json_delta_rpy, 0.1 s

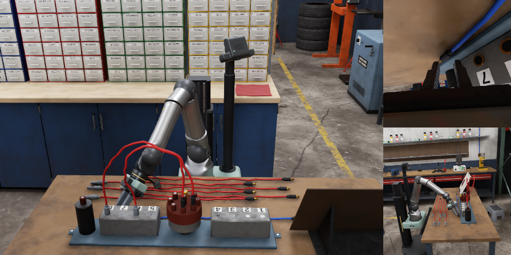R 576 -284 37, 51 -51 -70, 79 60 14, 27. Base. Camera 1819 38 917, -91 -4 -41, -3 100 -2

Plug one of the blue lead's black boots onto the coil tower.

{"arm": {"position": {"x": 1.4, "y": -2.2, "z": -5.6}}}
